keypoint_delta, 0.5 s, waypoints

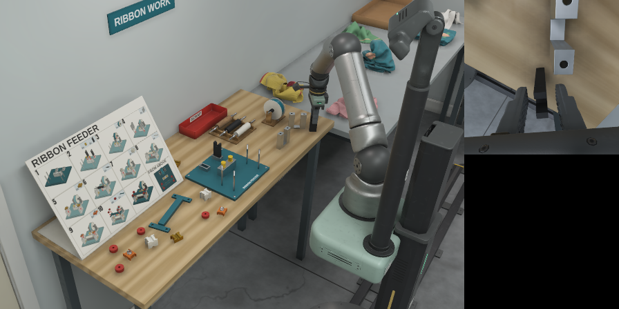R 352 1112 1822, 0 100 0, -3 0 100, 31. Base. Camera 1174, 1 58 81, 100 -1 0

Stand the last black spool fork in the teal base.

R500500500499500523501500477
